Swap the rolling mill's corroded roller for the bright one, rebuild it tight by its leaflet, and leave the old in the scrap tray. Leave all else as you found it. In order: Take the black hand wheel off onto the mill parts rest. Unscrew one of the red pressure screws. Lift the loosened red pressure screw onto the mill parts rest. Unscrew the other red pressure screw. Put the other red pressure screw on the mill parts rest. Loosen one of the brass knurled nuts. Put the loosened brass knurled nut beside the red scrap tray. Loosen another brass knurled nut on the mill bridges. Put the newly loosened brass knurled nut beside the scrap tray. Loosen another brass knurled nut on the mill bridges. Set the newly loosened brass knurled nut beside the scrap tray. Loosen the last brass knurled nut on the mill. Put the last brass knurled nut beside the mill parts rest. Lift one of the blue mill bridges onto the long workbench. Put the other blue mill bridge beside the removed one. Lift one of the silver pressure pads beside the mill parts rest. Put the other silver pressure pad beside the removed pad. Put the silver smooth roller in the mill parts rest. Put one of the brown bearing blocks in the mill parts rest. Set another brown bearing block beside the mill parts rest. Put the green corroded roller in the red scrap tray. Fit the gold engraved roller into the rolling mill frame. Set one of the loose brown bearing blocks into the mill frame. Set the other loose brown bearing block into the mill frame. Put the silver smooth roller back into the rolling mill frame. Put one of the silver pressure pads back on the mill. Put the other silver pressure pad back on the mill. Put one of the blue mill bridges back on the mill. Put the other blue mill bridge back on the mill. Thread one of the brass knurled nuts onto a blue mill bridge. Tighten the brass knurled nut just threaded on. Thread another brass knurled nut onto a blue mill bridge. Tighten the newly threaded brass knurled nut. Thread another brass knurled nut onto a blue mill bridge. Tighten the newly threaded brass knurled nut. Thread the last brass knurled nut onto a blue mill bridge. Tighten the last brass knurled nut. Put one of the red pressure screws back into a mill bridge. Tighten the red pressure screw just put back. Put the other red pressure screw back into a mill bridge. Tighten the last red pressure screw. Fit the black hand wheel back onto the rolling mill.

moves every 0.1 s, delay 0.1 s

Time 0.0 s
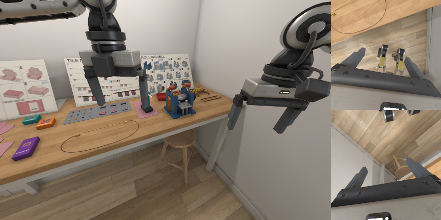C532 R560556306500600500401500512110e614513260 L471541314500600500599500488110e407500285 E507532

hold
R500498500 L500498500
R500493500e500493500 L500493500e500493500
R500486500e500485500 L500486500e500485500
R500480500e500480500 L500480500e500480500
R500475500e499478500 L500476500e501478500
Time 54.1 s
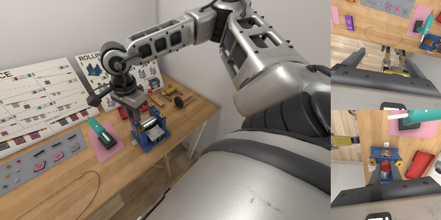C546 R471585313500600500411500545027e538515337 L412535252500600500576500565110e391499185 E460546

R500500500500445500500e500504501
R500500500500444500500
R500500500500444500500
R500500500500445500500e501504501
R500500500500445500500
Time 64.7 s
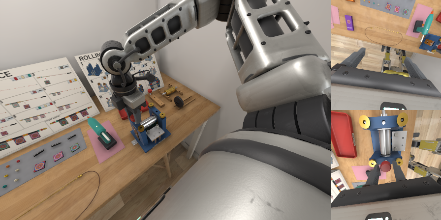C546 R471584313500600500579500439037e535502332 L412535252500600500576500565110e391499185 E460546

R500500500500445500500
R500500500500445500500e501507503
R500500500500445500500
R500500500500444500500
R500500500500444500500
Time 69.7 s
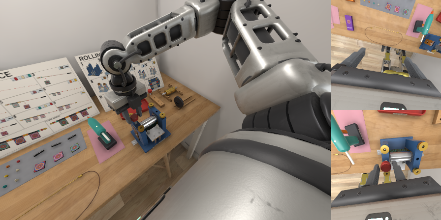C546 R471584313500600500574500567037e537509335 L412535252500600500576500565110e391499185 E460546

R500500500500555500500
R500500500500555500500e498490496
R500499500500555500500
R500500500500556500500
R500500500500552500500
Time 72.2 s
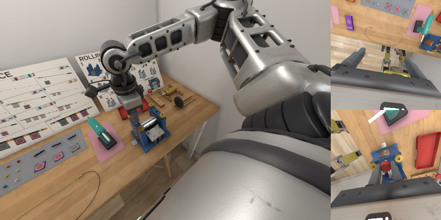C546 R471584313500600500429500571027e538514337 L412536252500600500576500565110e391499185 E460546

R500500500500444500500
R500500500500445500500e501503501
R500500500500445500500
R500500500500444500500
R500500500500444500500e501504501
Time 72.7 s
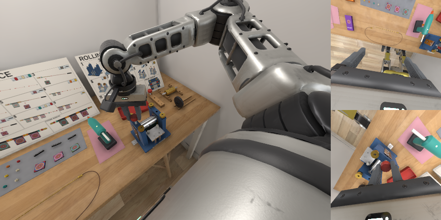C546 R471584313500600500401500484027e538517338 L412536252500600500576500565110e391499185 E460546

R500500500500445500500
R500500500500445500500
R500500500500444500500e501503501
R500500500500444500500
R500500500500449500500
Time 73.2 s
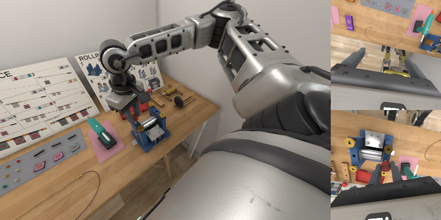C546 R471584313500600500464500407027e538519338 L412535252500600500576500565110e391499185 E460546

R500500500500468500500
R500500500500488500500
hold
hold
R500500500500524500510
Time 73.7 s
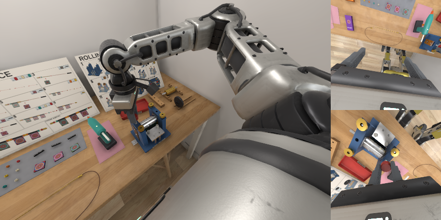C546 R471584313500600500503500400027e538520338 L412535252500600500576500565110e391499185 E460546

R500500500500547500500e500494499
R500500500500555500500
R500500500500555500500
R500500500500555501500e501495499
R500500500500555501500
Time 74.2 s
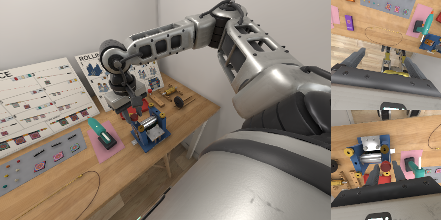C546 R471584313500600500426500433037e538519338 L412535252500600500576500565110e391499185 E460546

R500500500500556500500
R500500500500556500500e498494498
R500500500500555500500
R500500500500555500500
R500500500500556500500e500495499
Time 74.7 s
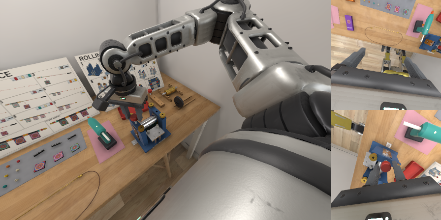C546 R471584313500600500405500530037e538516337 L412535252500600500576500565110e391499185 E460546

R500500500500556500500
R500500500500555501500e500493498
R500500500500555501500
R500500499500555500500
R500500500500555500500e499493498
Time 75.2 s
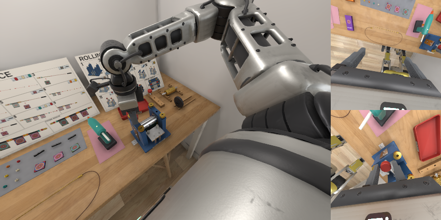C546 R471584313500600500478500598037e538513337 L412535252500600500576500565110e391499185 E460546

R500500500500556500500
R500500500500556500500
R500500500500555500500e500492497
R500499500500555501500
R500499500500555500500
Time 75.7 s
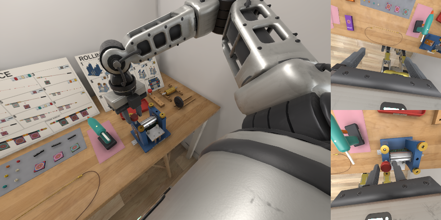C546 R471584313500600500580500560037e537508335 L412535252500600500576500565110e391499185 E460546

R500500500500556500500e498491497
R500501500500556500500
R500500500500555500500
R500500500500555500500e498491496
R500500500500552500500
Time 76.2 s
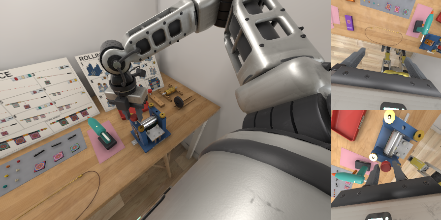C546 R471584313500600500596500471037e536505334 L412536252500600500576500565110e391499185 E460546

R500500499500532500500
R500500500500511500500
hold
hold
R500500500500477500464
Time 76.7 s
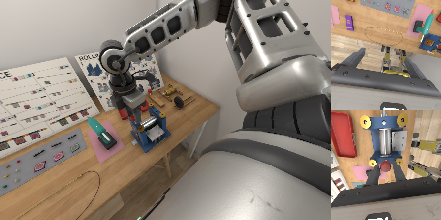C546 R471584313500600500577500436037e536503333 L412535252500600500576500565110e391499185 E460546

R500499500500454500500
R500499500500445500500e503507503
R500499500500444500500
R500499500500444500500
R500499500500445500500
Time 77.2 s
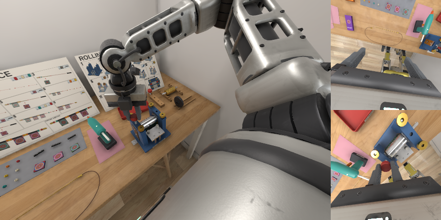C546 R471584313500600500599500517027e537506334 L412535252500600500576500565110e391499185 E460546

R500499500500445500500e500505502
R500499500500444500500
R500499500500444500500
R500499500500445500500
R500499500501445500500e500504501
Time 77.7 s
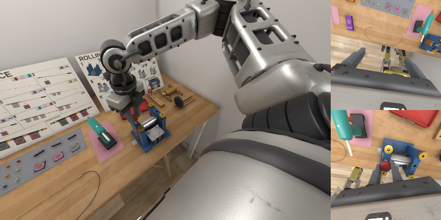C546 R471584313500600500535500594027e538511336 L412535252500600500576500565110e391499185 E460546

R500499500501444500500
R500499500501444500500
R500498500501445500500
R500498500501445500500e500503501
R500498500501444500500
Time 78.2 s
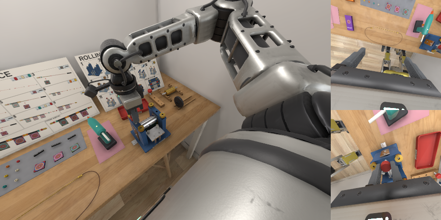C546 R472584313500600500437500578027e538514337 L412535252500600500576500565110e391499185 E460546

R500498500501444500500
R500498500500445500500e501503501
R500498500500445500500
R500498499500444500500
R500498499500444500500e501503501
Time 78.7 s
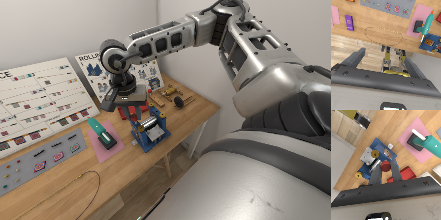C546 R471584313500600500403500474027e538518338 L412536252500600500576500565110e391499185 E460546

R500498500500445500500
R500500500500445500500
R500500500500445500500
R500500500500444500500e499502500
R501500500500448500500
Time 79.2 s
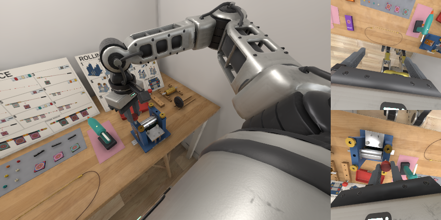C546 R471583313500600500464500407027e539520338 L412536252500600500576500565110e391499185 E460546

R500500500500468500500
R500500500500489500500
hold
hold
R500491500
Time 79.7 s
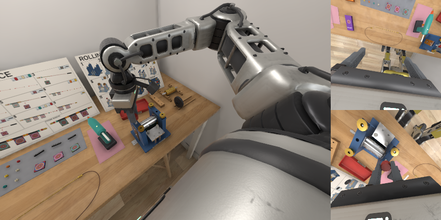C546 R471583313500600500502500400027e539520338 L412536252500600500576500565110e391499185 E460546

R500483500
R500479500
R501481502500502500500
R503488517500517500500
R506496534500534499500e514497499
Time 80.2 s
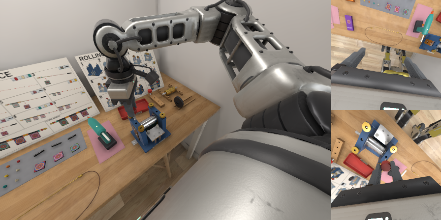C546 R472574316500600500492500400027e541517338 L412536252500600500576500565110e391499185 E460546

R507505545500545500500e517502500
R508512549501549500500e515507501
R508517550500549500500e512508501
R508518549500549500500e507508501
R509519549501550500500e505508501
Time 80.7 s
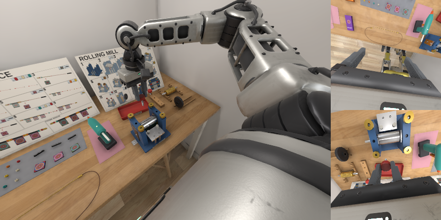C546 R476581342500600499417500445027e548520338 L412536252500600500576500565110e391499185 E460546

R508520548501550500500e502507501
R508521547500549500500
R508522547501549500500
R508524547501548500500
R507525545501547500500
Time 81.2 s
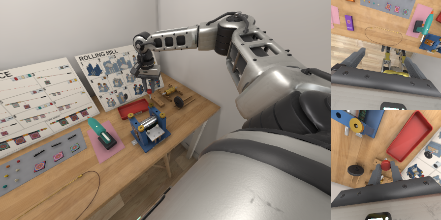C546 R480591365500600500403500526027e547524339 L412535252500600500576500565110e391499185 E460546

R506527539501543500500
R504526531501536500500
R502518517501521501500
R500509505
R499503500500501500500
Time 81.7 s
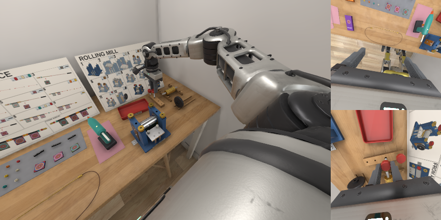C546 R483603381500600500436500577027e540532340 L412535252500600500576500565110e391499185 E460546

hold
hold
hold
R500502499500499501500
R500504500
R501507500500500501500
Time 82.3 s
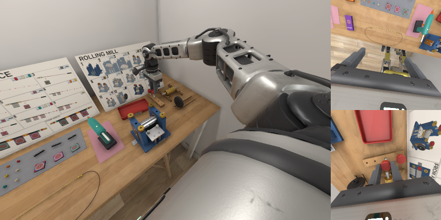C546 R483604381500600500436500577027e540532340 L412535252500600500576500565110e391499185 E460546

R500510500
R500511500
R500510500
R500506500
hold
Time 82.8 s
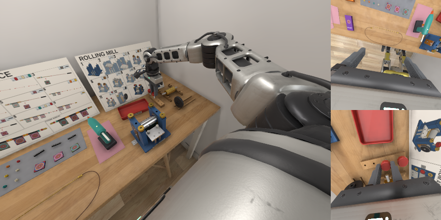C546 R483609381499600500436499577027e539535340 L412535252500600500576500565110e391499185 E460546

R500501500
hold
R500501500500500500510
hold
hold
hold
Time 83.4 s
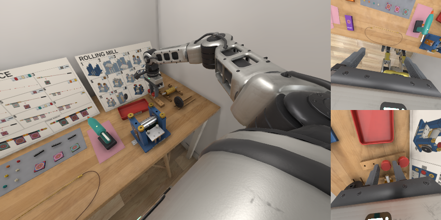C546 R483609381499600500436499577037e539535340 L412535252500600500576500565110e391499185 E460546

R500498500
R500490500
R501481498500503500500e504488500
R503474489500519500500e511482500
R505472479500536500500e520479498
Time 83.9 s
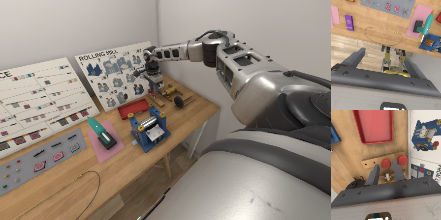C546 R483605381499600500437499578037e540532340 L412535252500600500576500565110e391499185 E460546

R507476472500546500500e524482497
R508480467500550500500
R508483465500551500500
R508485465499552500500
R508487464499552500500
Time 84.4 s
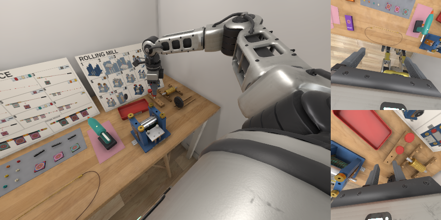C546 R487593366499600502514499599037e553524338 L412536252500600500576500565110e391499185 E460546

R508488464499551500500e515492495
R509489464499551500500e516490494
R509490463499552500500
R509491463499552500500
R508492463499551500500
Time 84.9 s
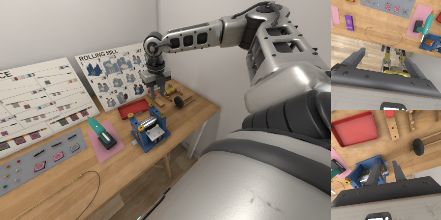C546 R491586346500600501590499544037e562519335 L412535252500600500576500565110e391499185 E460546

R508493463499551500500
R508496464499551500500e507494496
R508501465499550500500e505494497
R507506469499545500500e503497498
R504510482499528500500e500502500
